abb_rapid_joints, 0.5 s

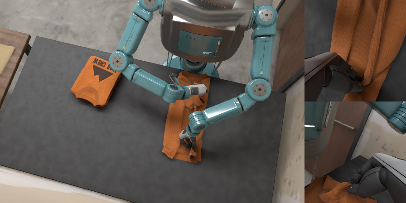R joints 61 24 -77 100 103 -57 -35, 307 55 80, -40 20 -90, -13 95 27, 0, tips 14 37 125, 21 49 125, 4 47 124. L joints 81 12 -93 69 62 -63 -47, 592 64 31, 48 46 -74, 7 83 56, 0, tips 15 -37 126, 21 -53 126, 5 -53 126. Torso joints 308. Base. Camera 876 -43 1528, -30 -8 -95, -21 98 -2
T_ROB_R: MoveAbsJ [60.9,24.0,-76.6,100.4,103.4,-57.2,-35.0], vmax, fine, tool0;
T_ROB_R: g_MoveTo 0.0;
T_ROB_R: Set_thumb [13.8,36.7,125.1];
T_ROB_R: Set_index [21.5,48.8,125.2];
T_ROB_R: Set_middle [3.7,46.5,124.4];
T_ROB_L: MoveAbsJ [80.8,11.5,-92.6,68.6,62.3,-62.6,-46.7], vmax, fine, tool0;
T_ROB_L: g_MoveTo 0.4;
T_ROB_L: Set_thumb [14.9,-37.2,126.3];
T_ROB_L: Set_index [21.3,-52.5,126.3];
T_ROB_L: Set_middle [4.6,-52.6,126.2];
Set_torso [307.8];
Set_base [0.0,0.0,0.0];

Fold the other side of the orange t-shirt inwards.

T_ROB_R: MoveAbsJ [68.7,10.8,-82.5,97.7,88.7,-55.0,-13.8], vmax, fine, tool0;
T_ROB_R: g_MoveTo 0.1;
T_ROB_R: Set_thumb [17.0,56.5,118.3];
T_ROB_R: Set_index [19.6,35.8,119.5];
T_ROB_R: Set_middle [4.2,43.4,122.8];
T_ROB_L: MoveAbsJ [80.8,11.5,-92.6,68.5,62.3,-62.5,-46.8], vmax, fine, tool0;
T_ROB_L: g_MoveTo 0.0;
T_ROB_L: Set_thumb [16.7,-60.6,118.3];
T_ROB_L: Set_index [19.6,-38.3,120.9];
T_ROB_L: Set_middle [4.8,-45.9,123.0];
Set_base [-0.2,0.0,0.0];
